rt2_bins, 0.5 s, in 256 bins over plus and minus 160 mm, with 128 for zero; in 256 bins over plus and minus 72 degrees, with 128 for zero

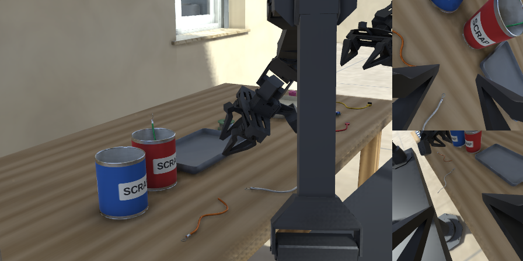R 289 -246 1061, 23 75 -62, 96 -29 1, 66. L 400 160 941, 58 11 -81, 62 -70 35, 50. Camera -138 931 1255, 60 -75 -29, -78 -62 -2

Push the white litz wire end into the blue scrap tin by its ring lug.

0 128 128 128 128 128 128 0 107 100 89 153 151 103 60
